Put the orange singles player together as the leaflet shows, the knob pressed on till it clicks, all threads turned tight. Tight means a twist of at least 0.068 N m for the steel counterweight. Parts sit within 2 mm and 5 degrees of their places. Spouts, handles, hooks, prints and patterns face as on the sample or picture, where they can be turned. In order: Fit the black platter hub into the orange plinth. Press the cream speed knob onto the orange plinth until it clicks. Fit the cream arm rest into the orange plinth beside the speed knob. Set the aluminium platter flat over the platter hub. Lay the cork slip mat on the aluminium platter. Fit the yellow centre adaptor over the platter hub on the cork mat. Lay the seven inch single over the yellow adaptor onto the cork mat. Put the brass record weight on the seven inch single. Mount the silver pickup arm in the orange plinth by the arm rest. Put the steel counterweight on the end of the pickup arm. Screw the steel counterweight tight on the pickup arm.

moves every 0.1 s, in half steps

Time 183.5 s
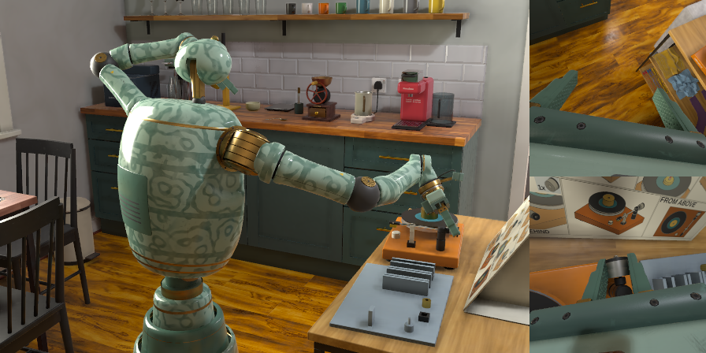C516 R630655643538574444471452417029e559616621 L465571787561574528542500409110e361544761

R497498497469500510500
R497500497484500506500
hold
hold
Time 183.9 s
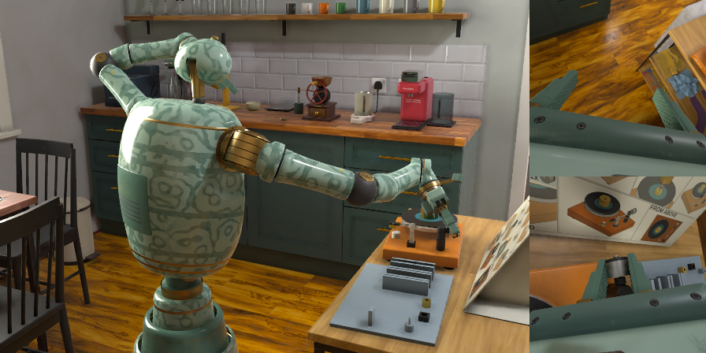C516 R630655643534566434473439425029e559615629 L465571787561574528542500409110e361544761

R500500500515500493512
R500500500531500487500
R500502500550500481500
R501504502566500476500
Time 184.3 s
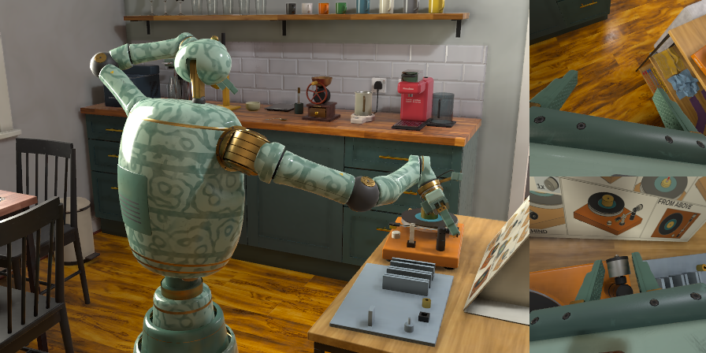C516 R630656643541576449469460414041e558616617 L465571788561574528542500409110e361544761

R501504504580500471500
R502502506589500466500
R504498507591500465500
R504494507586498466500
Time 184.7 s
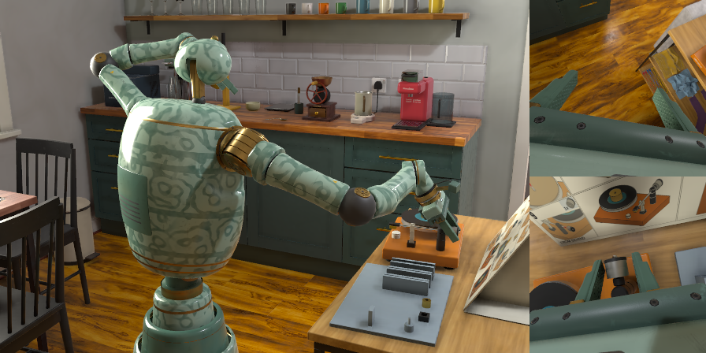C516 R631657644560580501466527410041e550614588 L465571787561574528542500409110e361544761

R502492506581498468500
R502492506575498471500
R500494506560496478500
R498496504544496484494
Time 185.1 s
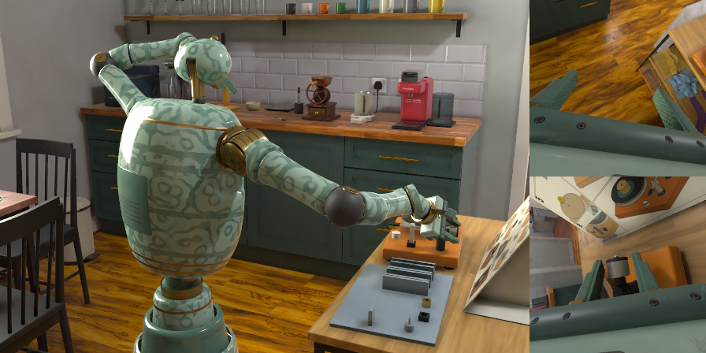C516 R631656645575554538477575438041e541609573 L465571787561574528542500409110e361544761

R500498500516500494500
R500502497490500503490
R500502497468500512500
R499504496450502519500
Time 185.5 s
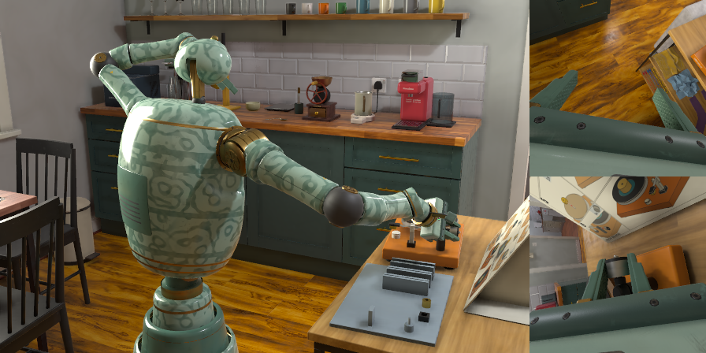C516 R631656645574557537477572435028e542608574 L465571787561574528542500409110e361544761

R498504494439502523500
R498504494431500527500
R496504493424500531500
R496504493418502533500
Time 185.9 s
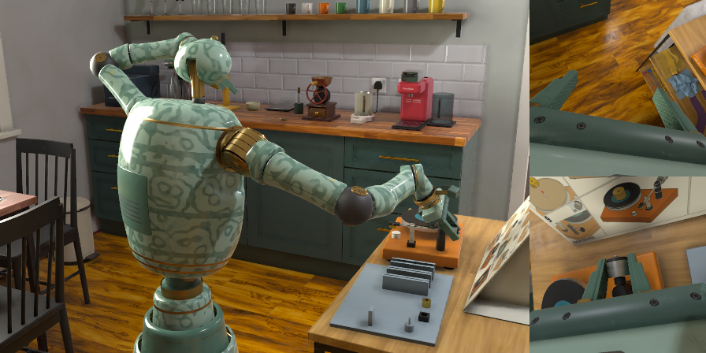C516 R630656644560580501467526409028e551613588 L465571787561574528542500409110e361544761

R496502493419502532500
R498498494422500529500
R496496495431500524500
R496496495439502521500
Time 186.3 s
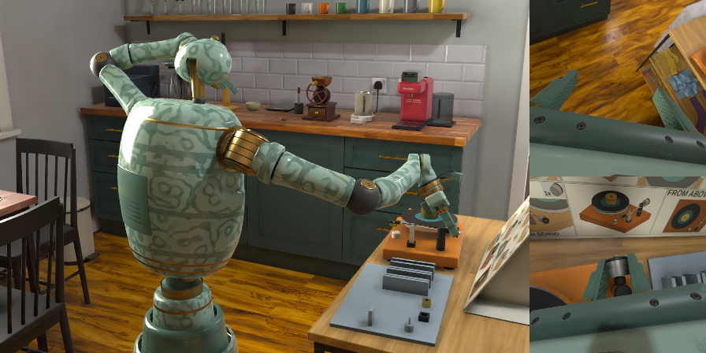C516 R630656643542578454469465412028e558616615 L465571787561574528542500409110e361544761

R496496495453502516500
R497496497466502513500
R499500498491500502500
R500502500521500490513
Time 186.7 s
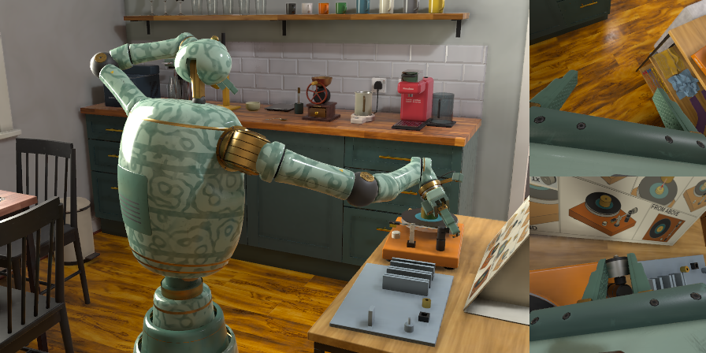C516 R630655643536568436473442423028e559615627 L465571788561574528542500409110e361544761

R499504498545500482500
R500504500561500477500
R503504503578502471500
R504502505589502466500
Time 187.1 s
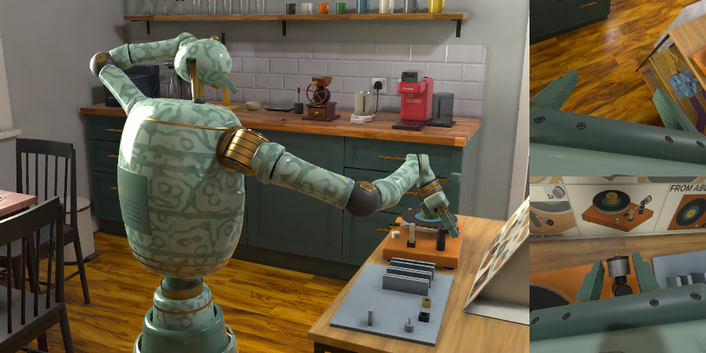C516 R630656644548582470466486407041e556616605 L465571787561574528542500409110e361544761

R504500505591500465500
R502496506588498465500
R502492506582498467500
R502492506578498468500
